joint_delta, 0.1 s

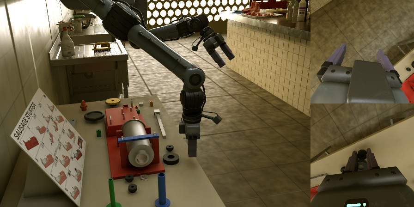R joints 62 11 -115 47 -50 -2 -79, 516 -155 53, 1 0 -100, 51 -86 0, 28. L joints -15 6 1 125 -2 -70 1, 466 275 288, 64 6 -77, -3 -99 -10, 94. Torso joints 667. Base. Camera 976 -1061 643, -52 77 -37, 84 55 -4

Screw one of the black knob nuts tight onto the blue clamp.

R536597534676462434509487 L500501499501501499500500 B500500500
